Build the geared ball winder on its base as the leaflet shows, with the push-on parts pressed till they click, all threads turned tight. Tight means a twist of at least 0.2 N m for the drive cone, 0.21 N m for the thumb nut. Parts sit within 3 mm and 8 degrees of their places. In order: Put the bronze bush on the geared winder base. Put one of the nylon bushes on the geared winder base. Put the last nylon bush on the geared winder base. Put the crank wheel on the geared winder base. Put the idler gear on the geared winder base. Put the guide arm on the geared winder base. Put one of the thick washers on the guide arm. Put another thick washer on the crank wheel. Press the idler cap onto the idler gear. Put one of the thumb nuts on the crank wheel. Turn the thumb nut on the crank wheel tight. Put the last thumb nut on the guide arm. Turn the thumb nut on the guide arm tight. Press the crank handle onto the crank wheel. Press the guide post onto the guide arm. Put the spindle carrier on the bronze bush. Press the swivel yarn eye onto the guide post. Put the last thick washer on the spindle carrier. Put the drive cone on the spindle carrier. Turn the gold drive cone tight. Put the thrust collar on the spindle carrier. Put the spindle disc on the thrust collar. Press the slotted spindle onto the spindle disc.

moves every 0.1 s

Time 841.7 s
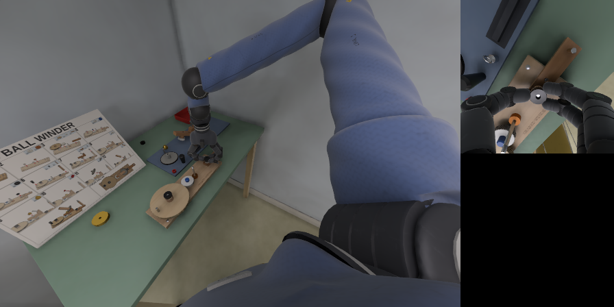C545 R472634376499600500600501492019t500478659i515519659m485519659e571505390

R500499499500550499500e503509503
R500499499500550500500
R500498499500550500500e504507501
R500499499500549499500
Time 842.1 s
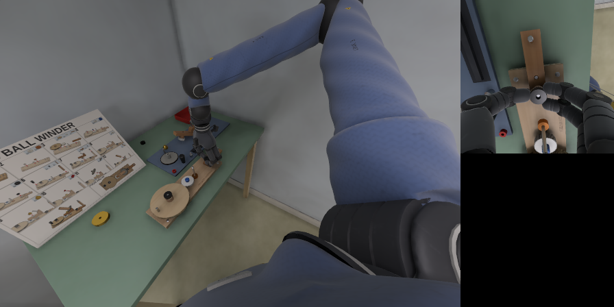C545 R473634377499600500575501434019t500478658i515518659m485519659e573508391

R500499499500549499500
R500499499500550499500e504510503
R500498499500550500500
R500498499500549500500e503507501
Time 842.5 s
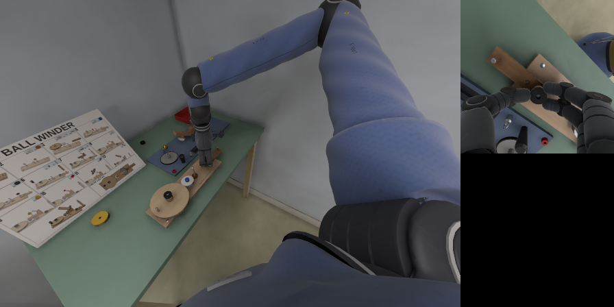C545 R473633377500600500502500400019t500478658i515519659m485520660e573511391

R500499499500549499500
R500499499500550499500e502507502
R500498499500550500500
R500498499500549500500e504507501
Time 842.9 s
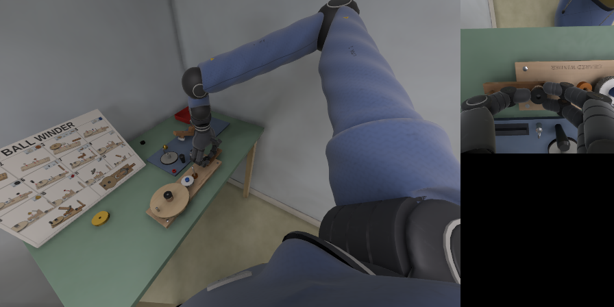C545 R473633377500600501442500419019t500478658i515519660m485520660e574513392

R500499499500549499500
R500498498500550499500e503507502
R500498498499550500500
R500499499499550500500e504507501
